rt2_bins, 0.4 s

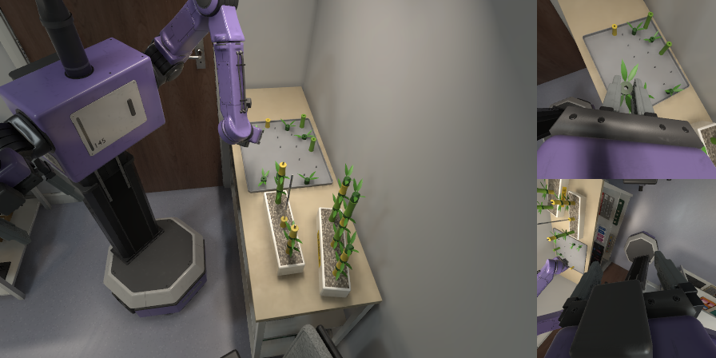R 401 -292 526, 14 26 -96, -17 -94 -28, 94. L 363 343 224, -15 69 -71, 98 21 0, 22. Base. Camera 856 -340 1014, -33 54 -77, 81 59 6

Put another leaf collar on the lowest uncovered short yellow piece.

0 128 128 128 128 128 128 0 176 88 167 128 128 71 212 128 128 128
